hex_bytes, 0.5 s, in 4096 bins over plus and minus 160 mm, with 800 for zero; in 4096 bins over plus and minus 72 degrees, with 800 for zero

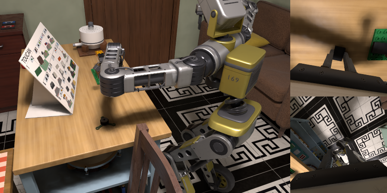R 337 483 1370, 0 100 0, 100 0 3, 42. L -124 675 1016, 0 100 0, -14 0 99, 31. Base. Camera 1509, 1 57 82, 100 -2 0

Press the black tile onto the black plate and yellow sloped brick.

8008008008008008009E680F82F6328007FF875D3F800800800
